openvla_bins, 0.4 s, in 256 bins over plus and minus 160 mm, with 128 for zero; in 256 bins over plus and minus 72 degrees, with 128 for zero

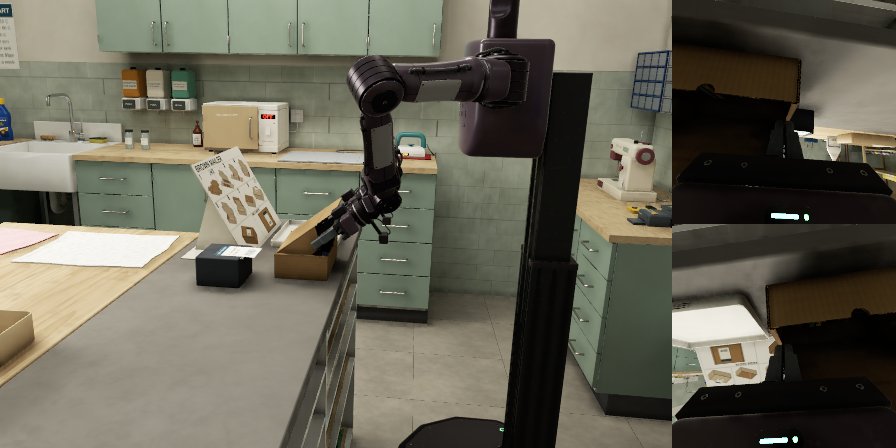R -22 0 1647, -80 55 25, -15 22 -96, 2. L -48 48 1464, -80 55 25, -10 28 -95, 2. Base. Camera 517, 2 -97 -26

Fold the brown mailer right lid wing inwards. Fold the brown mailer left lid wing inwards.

128 128 128 128 128 128 46 128 128 128 128 128 128 1 128 128 128
